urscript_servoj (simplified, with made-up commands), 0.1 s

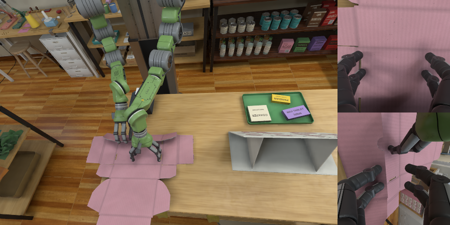R joints -22 -16 46 77 3 -74 44, 608 -58 71, 74 0 -67, 67 0 74, 40, tips 18 -28 146, 18 28 147, -18 28 147, -18 -27 146. L joints -16 21 44 28 20 -87 132, 678 50 22, 36 -1 -93, 1 -100 2, 110, tips 19 63 147, 18 -63 147, -18 -62 147, -18 63 147. Torso joints 723. Base. Camera 956 289 829, -54 -15 -83, -5 99 -14
right: servoj([-0.3780, -0.2718, 0.8027, 1.3463, 0.0579, -1.2991, 0.7670])
right: rq_move(174)
right: set_thumb([0.018, -0.028, 0.146])
right: set_index([0.018, 0.028, 0.147])
right: set_middle([-0.018, 0.028, 0.147])
right: set_ring([-0.018, -0.027, 0.146])
left: servoj([-0.2761, 0.3609, 0.7726, 0.4939, 0.3558, -1.5178, 2.3125])
left: rq_move(32)
left: set_thumb([0.019, 0.063, 0.147])
left: set_index([0.018, -0.063, 0.147])
left: set_middle([-0.018, -0.062, 0.147])
left: set_ring([-0.018, 0.063, 0.147])
set_torso([0.723])
set_base([0.000, 0.000, 0.0000])

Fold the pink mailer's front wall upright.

right: servoj([-0.3723, -0.2539, 0.7875, 1.3280, 0.0491, -1.2708, 0.7595])
right: rq_move(173)
right: set_thumb([0.019, -0.028, 0.147])
right: set_ring([-0.018, -0.025, 0.146])
left: servoj([-0.3011, 0.3923, 0.7110, 0.4664, 0.2824, -1.4855, 2.3292])
left: rq_move(33)
left: set_index([0.018, -0.062, 0.147])
left: set_middle([-0.018, -0.057, 0.148])
left: set_ring([-0.018, 0.060, 0.149])
set_torso([0.722])
set_base([0.000, 0.000, 0.0006])
